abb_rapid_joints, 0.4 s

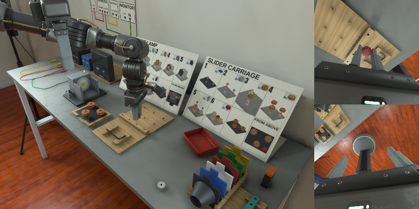R joints 126 24 -83 130 -84 39 -160, 360 -141 476, 0 0 -100, 0 -100 0, 110. L joints 69 2 -76 47 -84 -24 87, 593 82 87, 1 0 -100, -70 -72 -1, 25. Torso joints 853. Base. Camera 346 -700 680, 33 77 -55, 92 -40 0
T_ROB_R: MoveAbsJ [125.8,24.3,-82.8,130.4,-83.6,38.9,-159.6], vmax, fine, tool0;
T_ROB_R: g_MoveTo 110.0;
T_ROB_L: MoveAbsJ [68.7,1.9,-76.5,46.6,-83.6,-24.3,86.7], vmax, fine, tool0;
T_ROB_L: g_MoveTo 25.2;
Set_torso [853.5];
Set_base [0.0,0.0,0.0];

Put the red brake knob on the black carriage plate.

T_ROB_R: MoveAbsJ [125.9,24.2,-82.7,130.4,-83.6,38.9,-159.5], vmax, fine, tool0;
T_ROB_L: MoveAbsJ [73.7,10.8,-91.2,68.6,-79.7,-13.6,75.9], vmax, fine, tool0;
T_ROB_L: g_MoveTo 16.1;
